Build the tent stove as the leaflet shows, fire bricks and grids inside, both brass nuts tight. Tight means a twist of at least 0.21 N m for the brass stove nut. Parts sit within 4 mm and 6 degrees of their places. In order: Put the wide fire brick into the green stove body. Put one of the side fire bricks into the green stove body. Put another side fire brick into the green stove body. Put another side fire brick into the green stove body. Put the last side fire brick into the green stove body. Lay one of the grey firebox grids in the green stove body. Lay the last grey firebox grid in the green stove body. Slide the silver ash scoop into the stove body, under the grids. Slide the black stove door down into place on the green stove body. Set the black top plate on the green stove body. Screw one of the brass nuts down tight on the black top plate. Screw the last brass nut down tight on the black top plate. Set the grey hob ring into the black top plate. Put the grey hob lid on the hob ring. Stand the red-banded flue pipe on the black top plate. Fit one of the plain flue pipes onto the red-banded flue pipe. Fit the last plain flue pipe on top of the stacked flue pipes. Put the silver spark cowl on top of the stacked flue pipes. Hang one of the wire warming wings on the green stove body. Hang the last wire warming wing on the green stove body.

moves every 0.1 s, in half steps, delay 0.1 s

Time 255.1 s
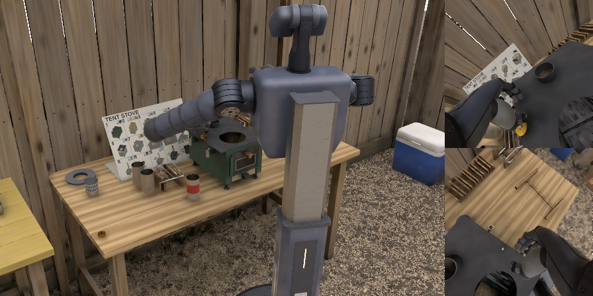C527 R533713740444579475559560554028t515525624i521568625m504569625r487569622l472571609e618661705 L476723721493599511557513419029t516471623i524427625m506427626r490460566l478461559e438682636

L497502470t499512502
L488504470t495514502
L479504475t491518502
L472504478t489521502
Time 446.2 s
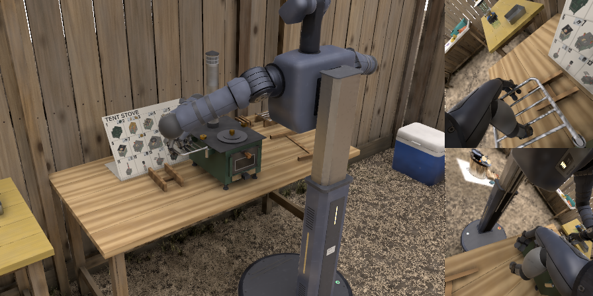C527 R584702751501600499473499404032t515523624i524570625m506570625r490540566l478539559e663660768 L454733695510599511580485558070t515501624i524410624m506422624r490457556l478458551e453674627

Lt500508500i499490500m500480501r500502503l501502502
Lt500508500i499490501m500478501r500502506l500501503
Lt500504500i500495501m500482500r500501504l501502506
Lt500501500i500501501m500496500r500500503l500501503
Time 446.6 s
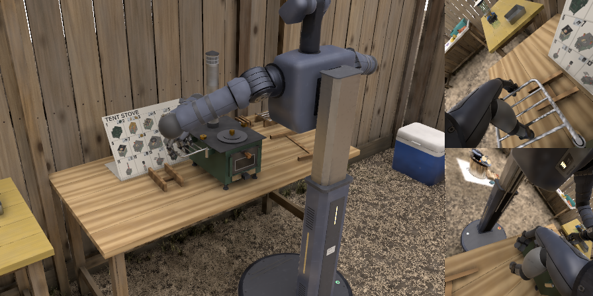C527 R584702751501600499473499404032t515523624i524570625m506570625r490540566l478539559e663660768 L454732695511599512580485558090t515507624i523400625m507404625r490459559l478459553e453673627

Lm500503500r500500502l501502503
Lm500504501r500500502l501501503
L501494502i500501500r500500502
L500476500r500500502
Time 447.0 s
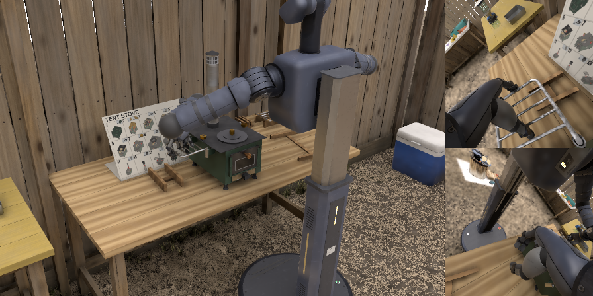C527 R584702751501600499473499404032t515523624i524570625m506570625r490540566l478539559e663660768 L454732695510599511580485558091t515507625i524401626m507401625r490459563l479461557e453673627

L498452501500502500500r500500502l500500501
L487430502498510501500t500501500m500501500r500501502
L472414502497518504500t500491502i500504501m500505500r500501500l500499499
L457406503498526505500t501483503i500508501m500508500r500500497l501500497e482448486
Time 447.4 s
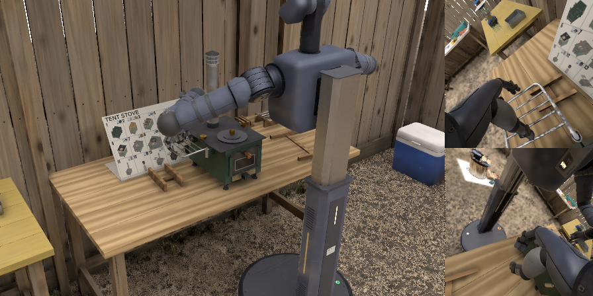C527 R584702751501600499473499404032t515523624i524570625m506570625r490540566l478539559e663660768 L453723696510599511582485555091t515507624i524402626m507401626r490459565l479461559e452670626

L446406503498534505500t500501500i500499500m499500500r500500501l500500501e483442479
L443408505496536506500t500498500i500501500m500501500r500499500l500500501
L443408505496536506500t500508498i500495499m500495500r500500502
L443406505496536506500r500500501l500500501
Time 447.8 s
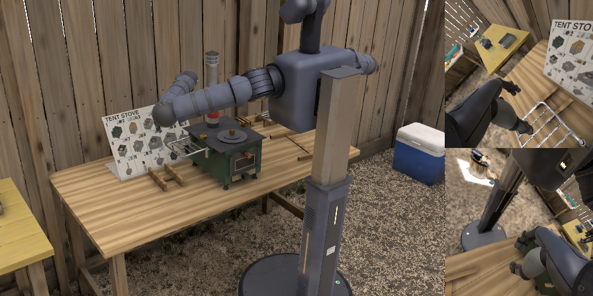C527 R584702751501600499473499404032t515523624i524570625m506570625r490540566l478539559e663661768 L442703696508599507593490535080t515500626i524405626m506405626r490460565l479461559e448659623

L443406505497538508500
L444406504497538508500t500502499
L444408502499536507500
L446414503498534505500
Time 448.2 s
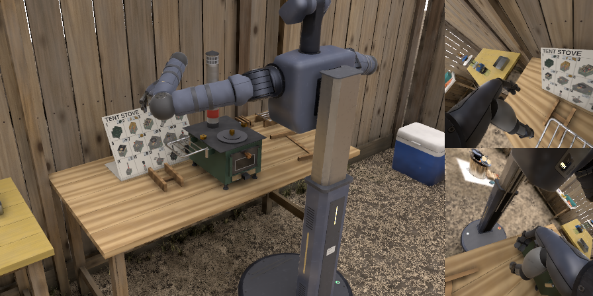C527 R584702751501600499473499404032t515523624i524570625m506570625r490540566l478539559e663661768 L430682697504600502600495508087t515504625i524402626m506402626r490460566l478461560e448651619

L451420503496530506500
L462438505498524505500
L475458503500518504500
L487478500
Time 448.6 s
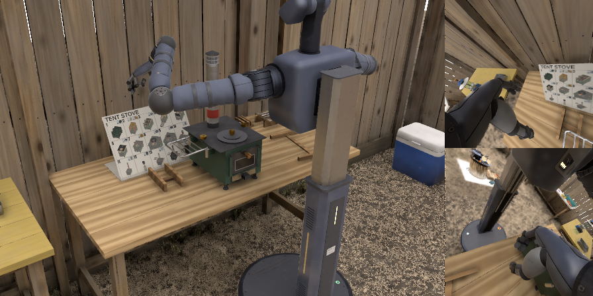C527 R584702751501600499473499404032t515523624i524570625m506570625r490540566l478539559e663661768 L419666698501600500599499486087t515505624i524402626m506402626r490460566l478461560e447646618

hold
L500500500500500500500
hold
hold
R500504500 L500504500
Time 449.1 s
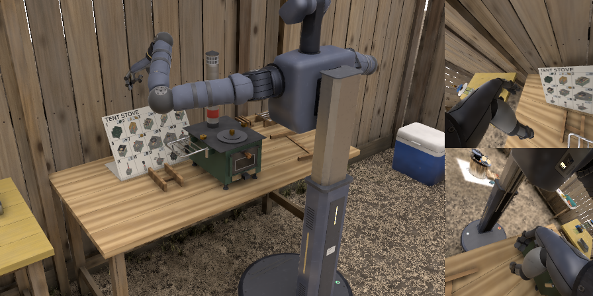C527 R584702751501600499473499404032t515523624i524570625m506570625r490540566l478539559e663661768 L417663698500600500598500482087t515505624i524402626m506402626r490460566l478461560e447646618

R500512500e500514500 L502514499e501506497
R500524500e500526500 L502524499e501518497
R500532500e500534500 L500530500e500532500
R500538500e500536500 L498538501e500538500
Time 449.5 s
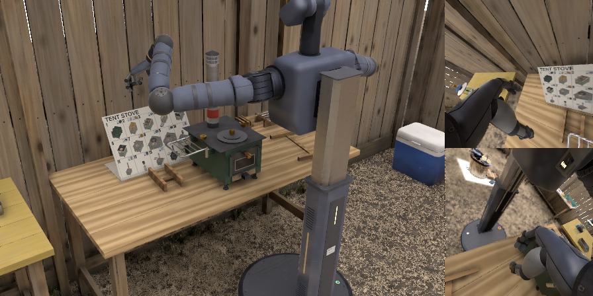C527 R584705751501600499473499404032t515523624i524570625m506570625r490540566l478539559e663663767 L417666697500600500598500482087t515505624i524402626m506402626r490460566l478461560e447647618

R500548500e500540500 L500548500e501540497
R500550500e500544500 L500550500e501542497
R500546500e500546500 L500546500e499544498
R502544499e500546500 L500544500e500546500
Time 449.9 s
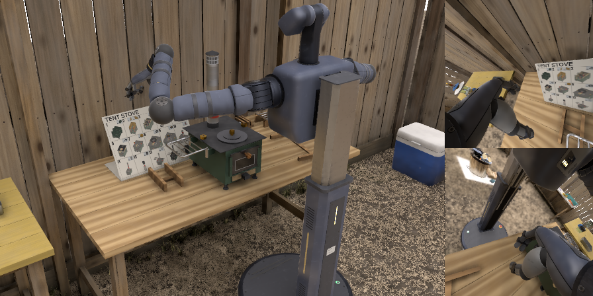C527 R584715751501600499473499404032t515523624i524570625m506570625r490540566l478539559e663672767 L417676698500600500598500482087t515505624i524402626m506402626r490460566l478461560e447656617

R502546499e500546500 L500546500e500546500
R500546500e500544500 L500546500e500546500
R500540500e500542500 L501540497e500544500
R500540500e500542500 L502540499e500542500
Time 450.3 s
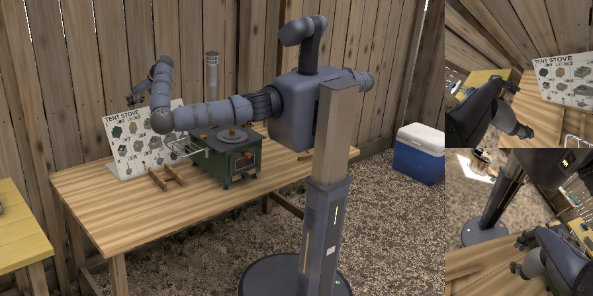C527 R584725751501600499473499404032t515523624i524570625m506570625r490540566l478539559e663682767 L417686698500600500598500482087t515505624i524402626m506402626r490460566l478461560e447666617

R499542498e500542500 L500542500e500542500
R500542500e500540500 L500540500e500540500
R500538500e500540500 L500538500e500540500
R502536499e500540500 L500538500e500540500
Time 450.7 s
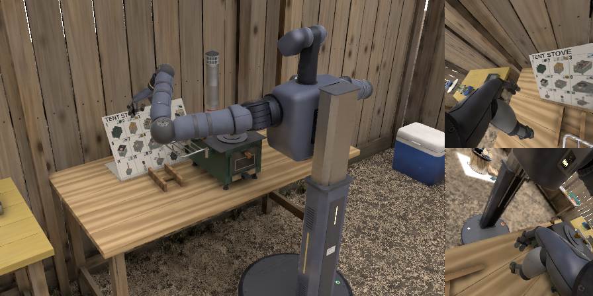C527 R584734751501600499473499404032t515523624i524570625m506570625r490540566l478539559e663691767 L417695698500600500598500482087t515505624i524402626m506402626r490460566l478461560e447675617

R502540499e500542500 L500540500e500542500
R500542500e500542500 L500542500e500542500
R500542500e500542500 L500542500e500542500
R500542500e500542500 L500542500e500542500
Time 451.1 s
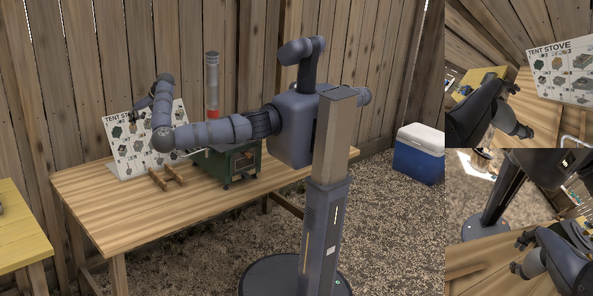C527 R584743751501600499473499404032t515523624i524570625m506570625r490540566l478539559e663700767 L417704698500600500598500482087t515505624i524402626m506402626r490460566l478461560e447684617

R500544500e500542500 L500542500e500542500
R500540500e500540500 L500540500e500542500
R500536500e500540500 L500538500e500540500
R500538500e500540500 L500538500e500540500
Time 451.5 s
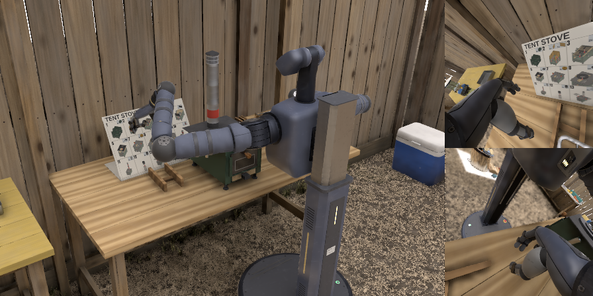C527 R584752751501600499473499404032t515523624i524570625m506570625r490540566l478539559e663709767 L417713698500600500598500482087t515505624i524402626m506402626r490460566l478461560e447693617

R500540500e500540500 L500538500e500540500
R500540500e500540500 L500540500e500540500
R500536500e500538500 L502536499e500538500
R500528500e501534502 L502528499e499536503
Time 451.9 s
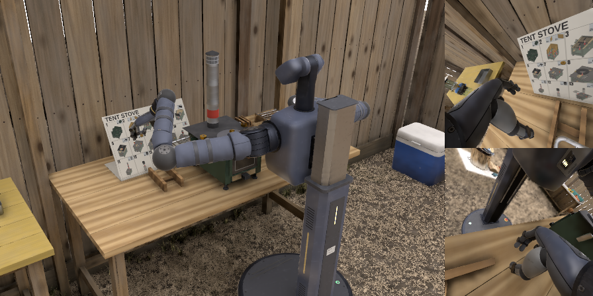C527 R584761751501600499473499404032t515523624i524570625m506570625r490540566l478539559e663718767 L417721698500600500598500482087t515505624i524402626m506402626r490460566l478461560e447702618

R500518500e499526503 L500518500e499528503
R500510500 L500510500e499512503
Le500502500
hold
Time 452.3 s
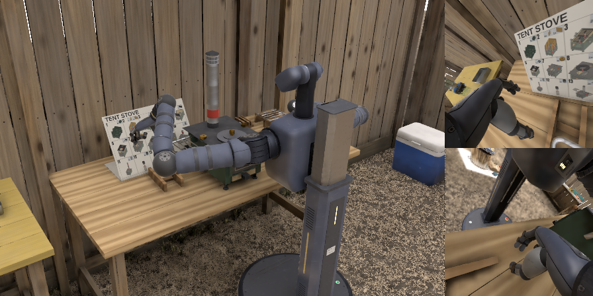C527 R584765751501600499473499404032t515523624i524570625m506570625r490540566l478539559e663723768 L417726698500600500598500482087t515505624i524402626m506402626r490460566l478461560e447707618

hold
hold
R500500513500508500500t500498500i500502500m500503500
R498498529500516500500t500489500i500511500m500511500
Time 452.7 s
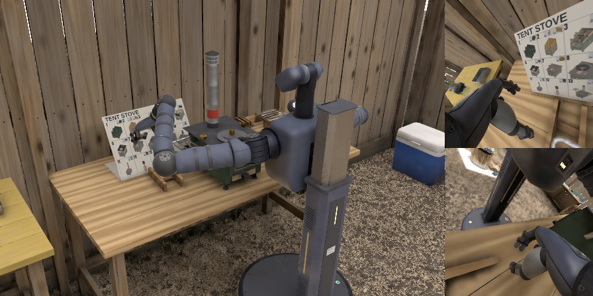C527 R584765751501600499473499404032t515523624i524570625m506570625r490540566l478539559e663723768 L417726698500600500598500482087t515505624i524402626m506402626r490460566l478461560e447707618

R497496546500526500500t500481500i500519500m500519500
R496494557500532500500t500475500i500524500m500524500
R497494563498536501500
R496494566498536501500
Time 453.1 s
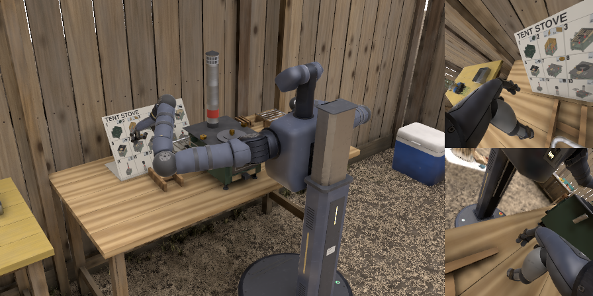C527 R583764760501600498456499410069t515505625i524590625m507589625r490540566l478539559e665721767 L417726698500600500598500482087t515505624i524402626m506402626r490460566l478461560e447707618

R494494567501536502500
R496494566503538501500
R496494566500538500500
R496494566500536500500
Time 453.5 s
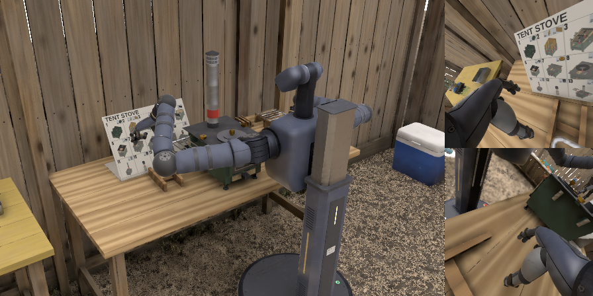C527 R582763774500600498433498426087t515495624i524598625m507598625r490540566l478539559e667720766 L417726698500600500598500482087t515505624i524402626m506402626r490460566l478461560e447707618

R494494567501536502500
R496494566501538502500
R496494566500538500500
R496494566500538500500
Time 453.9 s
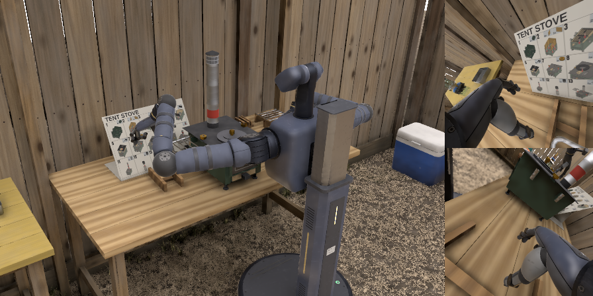C527 R581762789498600497415497447087t515495624i524598625m506598625r490540566l478539559e667719766 L417726698500600500598500482087t515505624i524402626m506402626r490460566l478461560e447707618

R496494566501536502500
R496494566503536501500e493490508
R496492566502538499500e489492510
R496492566500538500500
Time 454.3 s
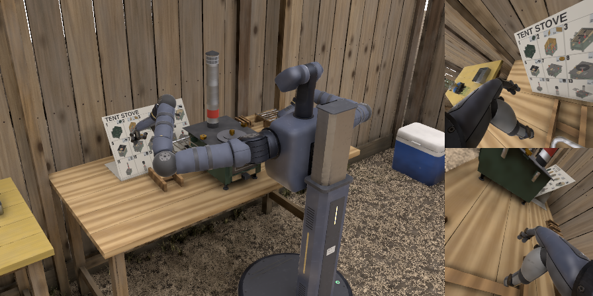C527 R580760803497600498404497472087t515495624i524598625m506598625r490540566l478539559e666719767 L417726698500600500598500482087t515505624i524402626m506402626r490460566l478461560e447707618

R493494565501536502500
R496494566503536501500
R496494566502538499500
R496494566500538500500
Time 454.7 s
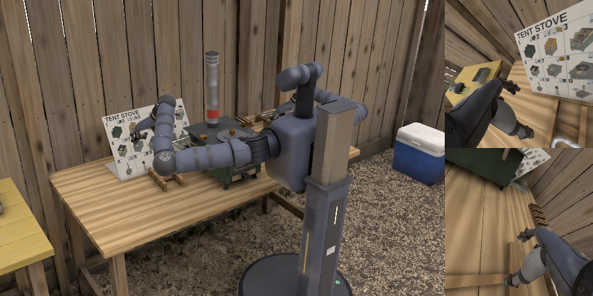C527 R578759818497600499400497500087t515495624i524598625m506598625r490540566l478539559e662719769 L417726698500600500598500482087t515505624i524402626m506402626r490460566l478461560e447707618

R496494566501538502500
R496494566503536501500
R496494566502536499500
R495496564502538499500
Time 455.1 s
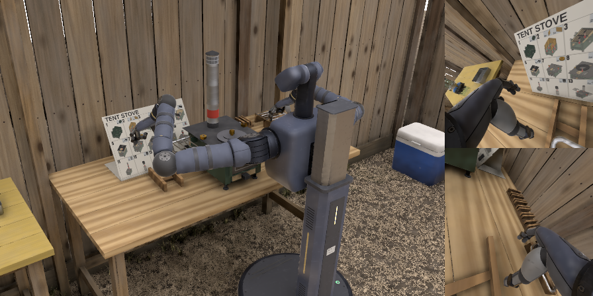C527 R577757833496600500404496528087t515495624i524598625m506598625r490540566l478539559e657720772 L417726698500600500598500482087t515505624i524402626m506402626r490460566l478461560e447707618

R496498566503538501500
R496500566503536501500
R496500566502536499500
R495502564502538499500
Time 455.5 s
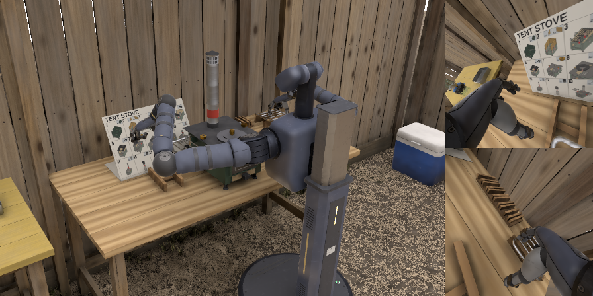C527 R576757847496600501415496553087t515495624i524598625m506598625r490540566l478539559e650720775 L417726698500600500598500482087t515505624i524402626m506402626r490460566l478461560e447707618

R496502562502536499500e460492514
R497502555503532501500e463490515
R498502543503524501500
R498504529502518499500
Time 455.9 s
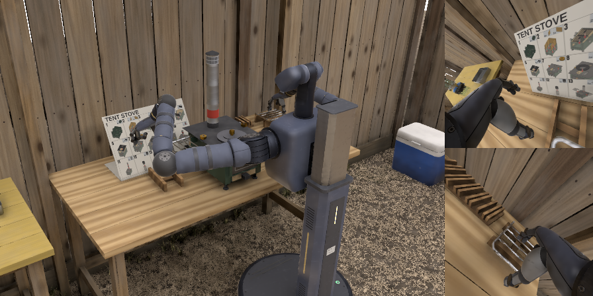C527 R575757860496600503432496574087t515495624i524598625m506598625r490540566l478539559e641718779 L417726698500600500598500482087t515505624i524402626m506402626r490460566l478461560e447707618

R499500516
hold
R500500500500500500500
hold
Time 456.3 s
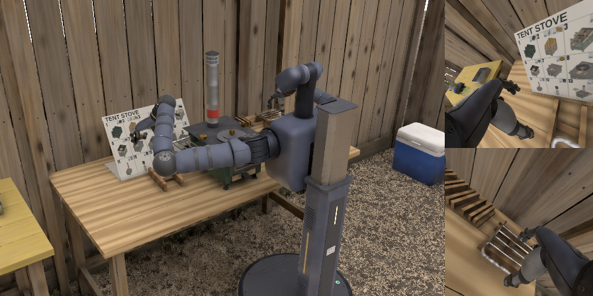C527 R575758865497600503439495579087t515495624i524598625m506598625r490540566l478539559e638718780 L417726698500600500598500482087t515505624i524402626m506402626r490460566l478461560e447707618

hold
R494506505500508500500
R488514508502514499500
R489526505502510499500
R495534503500504500500
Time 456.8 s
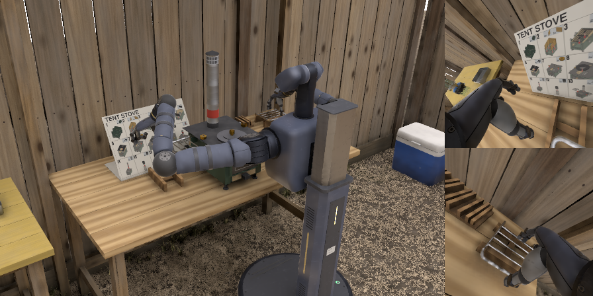C527 R574759865497600504443495582087t515495624i524598625m506598625r490540566l478539559e636718780 L417726698500600500598500482087t515505624i524402626m506402626r490460566l478461560e447707618

R501536502500502500500
R500532500
R499520498
hold
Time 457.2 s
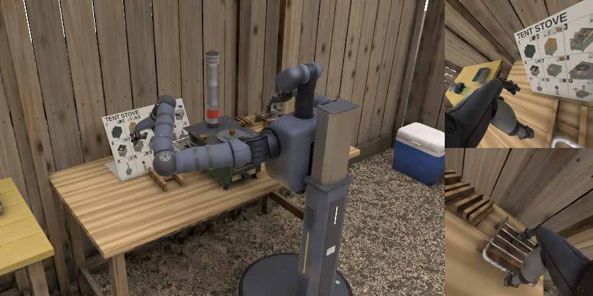C527 R573766866497600504445495583087t515495624i524598625m506598625r490540566l478539559e635721780 L417726698500600500598500482087t515505624i524402626m506402626r490460566l478461560e447707618

hold
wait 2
Rt500505500i500495500m500495500
R500500500t500513500i500487500m500488500
Rt500512500i500499500m500488500
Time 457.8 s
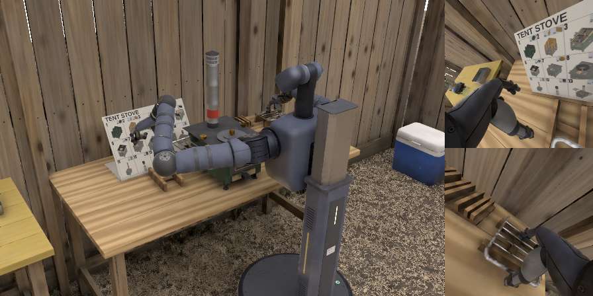C527 R573767866497600504445495583085t515496624i524597625m506597625r490540566l478539559e635722779 L417726698500600500598500482087t515505624i524402626m506402626r490460566l478461560e447707618

Rt500507501i500497501m500498500
R500498500t501523501i499489501m500493500r500500497l501500498
Rt502537497i499479500m499485498
R500496500t502541496i498477500m499481498r500500497l501500497
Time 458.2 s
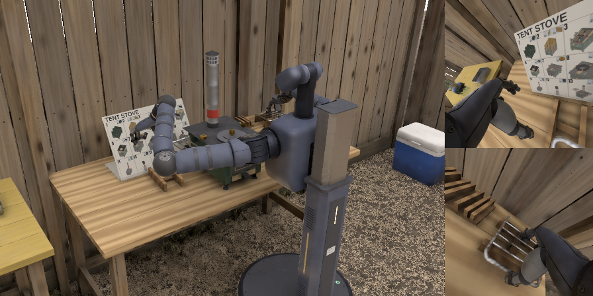C527 R573767866497600504445495583078t515500624i524594625m507593625r490540566l479539559e635722779 L417726698500600500598500482087t515505624i524402626m506402626r490460566l478461560e447707618

R500478500t503542494i498476499m499480497r500500497
R500456500m500481497r500500497l501500498
R499430494501498502500i499475499m500486497r500500497l500500498
R497420484500494500500m500491499r500500497l500500498
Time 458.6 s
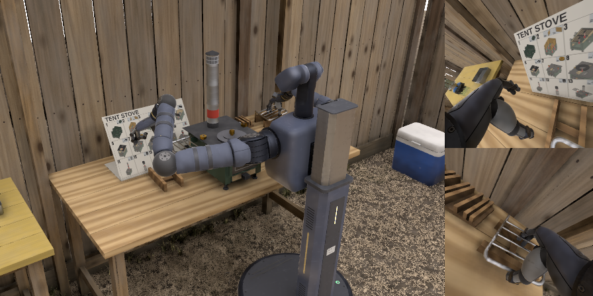C527 R573763866497600504445495583069t514504624i524593625m506584624r490540562l479539556e635720780 L417726698500600500598500482087t515505624i524402626m506402626r490460566l478461560e447707618

R491428458498482501500
R482450429496470502500r500501497l500501498e544486490
R480466416496464502500e547494487
R479470415496462502500e541494487
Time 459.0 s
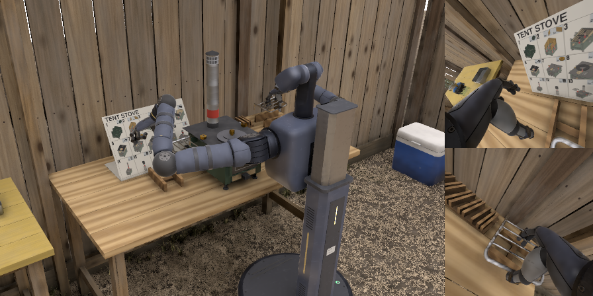C527 R571749857496600503435496576069t514504624i524592625m506585624r490540559l479540553e641716779 L417726698500600500598500482087t515505624i524402626m506402626r490460566l478461560e447707618

R479472415495462503500i498477500r500501499l500501499
R479472413495462503500 L499500498
R479472413495462503500
R479472415495462503500r499501499l500501499
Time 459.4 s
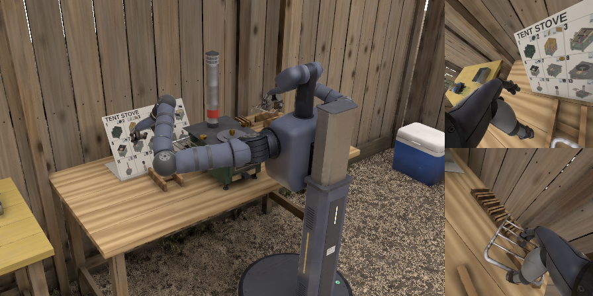C527 R567743839495600499416496555069t514504624i524592625m506585624r490542557l478541552e648715777 L417726698500600500598500482087t515505624i524402626m506402626r490460566l478461560e447707618

R479472415496462500500
R478472415496462500500
R478470415494462501500
R478470415494464501500
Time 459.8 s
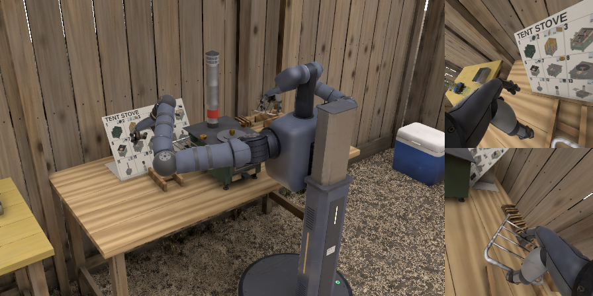C527 R562738820496600495404498529069t514504624i524592625m506585624r490542556l478542551e651715776 L417726698500600500598500482087t515505624i524402626m506402626r490460566l478461560e447707618

R478470415496464500500
R478472415496462500500
R478472415495462498500e482492509
R478472415495464498500
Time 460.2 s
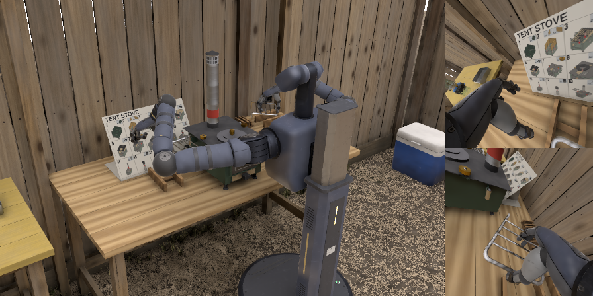C527 R558732802498600490400498502069t514504624i524592625m506585624r490542556l478542551e649714777 L417726698500600500598500482087t515505624i524402626m506402626r490460566l478461560e447707618

R478470415495464498500
R477470414496462500500
R478470415496462500500t505539495i498476500m500491500
R478472417496464497500
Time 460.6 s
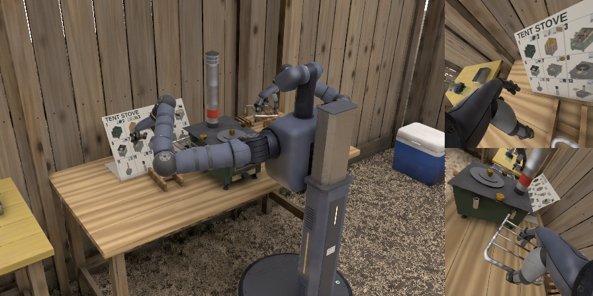C527 R553726783503599488403500474069t514504624i524592625m506585624r490542556l478542551e643713779 L417726698500600500598500482087t515505624i524402626m506402626r490460566l478461560e447707618

R480472421496466497500
R481476427496470497500
R484480443497476499500
R490486460497482499500
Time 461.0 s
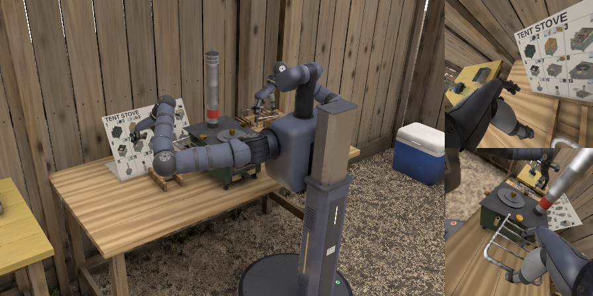C527 R549720766508599487413501451070t516504625i524593625m506585625r490542556l478542551e633712782 L417726698500600500598500482087t515505624i524402626m506402626r490460566l478461560e447707618

R495492480
hold
hold
R500504500507500501500
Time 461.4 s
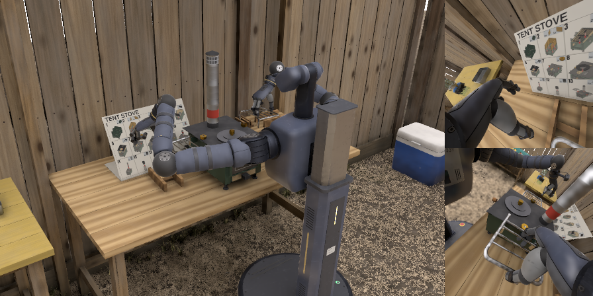C527 R548718761510599487417501444070t516504625i524593625m506585625r490542556l478542551e629711782 L417726698500600500598500482087t515505624i524402626m506402626r490460566l478461560e447707618

R497508499512498501500
R497512499512498501500
R497514499507500501500
R500516500
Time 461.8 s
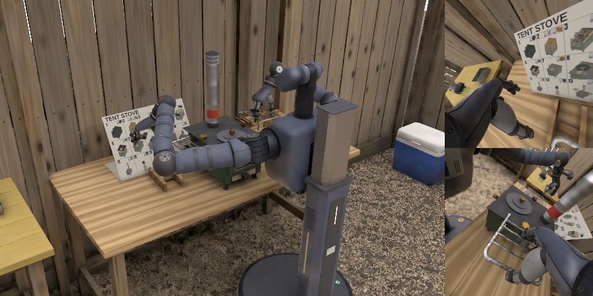C527 R548720761510599493418504443070t516504625i524593625m506585625r490542556l478542551e629711782 L417726698500600500598500482087t515505624i524402626m506402626r490460566l478461560e447707618

R500518500e508502498
R500524500500500500500t503539494m500490499
R500530500
R500534500
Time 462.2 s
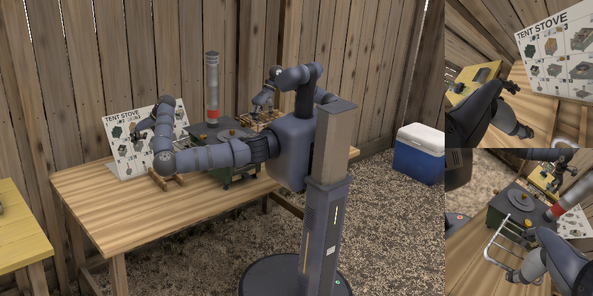C527 R547725761510599495418505443070t516504625i524593625m506585625r490542556l478542551e630713782 L417726698500600500598500482087t515505624i524402626m506402626r490460566l478461560e447707618

R500532500
R502520499
hold
R500498500
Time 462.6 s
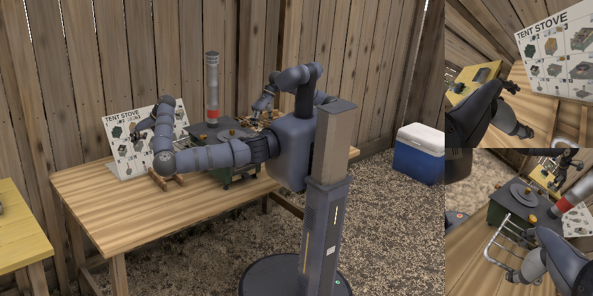C527 R547731761509599494418505443070t516504624i524593625m506585625r490542556l478542551e632716781 L417726698500600500598500482087t515505624i524402626m506402626r490460566l478461560e447707618

hold
R500498500t502530497i498482500m500492499 L501496502
Rt500510500i499494501m500497500 L503482516
Rt500499500i500501500m500501500 L507466530
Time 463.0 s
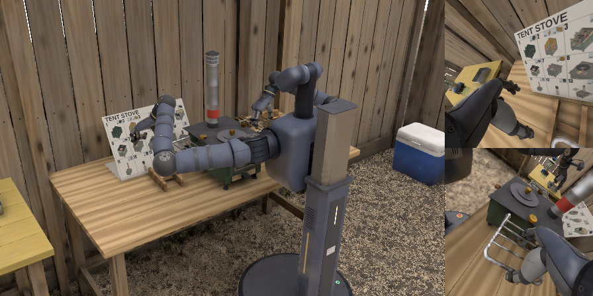C527 R547732761510599495418505443070t515504624i524593625m506585625r490542556l478542551e632716781 L417725698500600500598500482087t515505624i524402626m506402626r490460566l478461560e447707618

R501498502500500500500t500498500i500502500m500502500 L527452534
R501494502t500498500i500502500m500503500 L550442525e493478545
R502474499t500497500i500503500m500504500 L572444499e495460513
R503452496t500492500i499504501m500513500r500500503l501498502e495490504 L587452474e501448484
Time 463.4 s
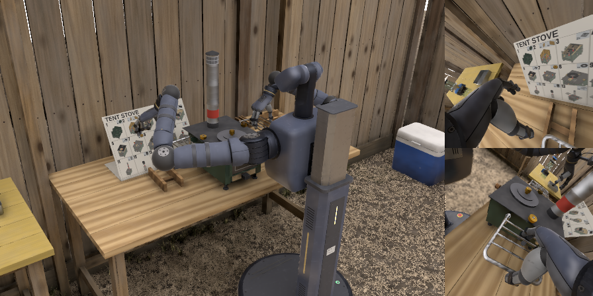C527 R547731761510599495418505443077t515500624i524596624m506588625r490542556l478542551e632716781 L423716704500600500598500482087t515505624i524402626m506402626r490460566l478461560e445705628

R509438476t500494500m500512499r500499504l500499503e492470506 L591462455e506438462
R516430455t500497500i500504500m500508499r500500505l501498506 L589470449e513432447
R524436433i500499500m500501500r500500504l500499503 L584476449e518432449
R527444416m500498500r500500503l501498503 L576478451e520442457
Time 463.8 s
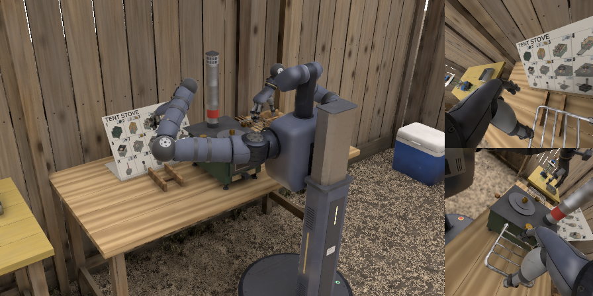C527 R549719756510599495418505444093t515494624i523601625m506602625r490542560l478540554e630710782 L442707696499600500598501482087t515505624i524402626m506402626r490460566l478461560e447692621

R529446411m500496500r500500502l501499503 L561484460e518454463
R531446410m500498500r500500502 L544490472e514466473
R528450414r500500502 L524494484
R525454422l500500501
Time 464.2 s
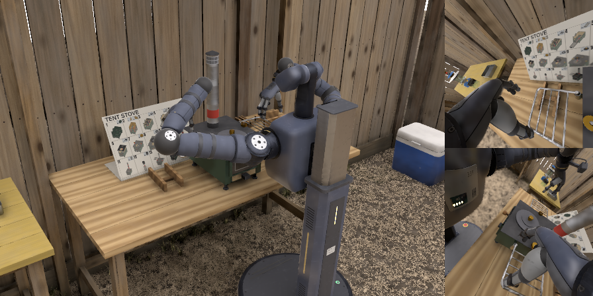C527 R556707738509599495418505444091t515494624i523600625m506600625r490542564l479539558e629702783 L455704688499600500598501482087t515505624i524402626m506402626r490460566l478461560e450682613

R520464440r500499501
R513474458
R507486477r500499501
R503496492
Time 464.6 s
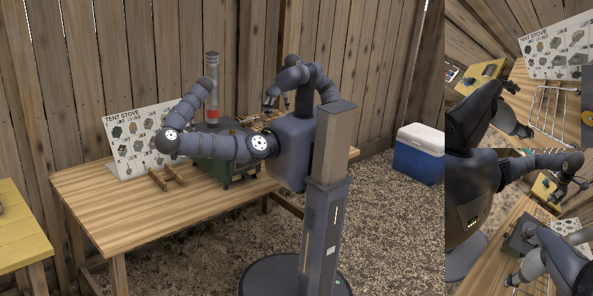C527 R560699724510599495418505444091t515494624i523600625m506600625r490541565l479539559e625695783 L456703687500600500598500482087t515505624i524402626m506402626r490460566l478461560e451682613

hold
hold
hold
hold
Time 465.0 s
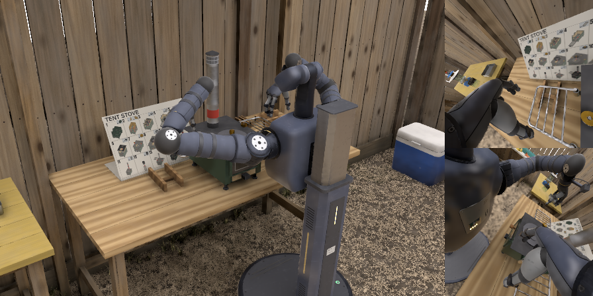C527 R560699723510599495418505443091t515494624i523600625m506600625r490540566l479539559e625694783 L456703687500600500598500482087t515505624i524402626m506402626r490460566l478461560e451682613

hold
hold
hold
hold
